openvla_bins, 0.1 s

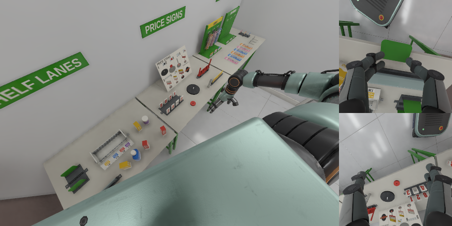R 333 -44 748, 0 52 86, -91 36 -22, 126, tips 0 -75 146, 12 74 147, -12 74 147. L -340 514 688, -5 48 88, -56 72 -42, 45, tips 0 31 146, 12 -31 147, -12 -31 147. Base. Camera 911, 0 -51 -86

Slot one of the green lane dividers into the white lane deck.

128 128 128 128 128 128 255 128 128 128 128 128 128 128 128 128 129 129 128 134 118 120 72 128 131 127 128 124 127 128 124 127 128 128 128
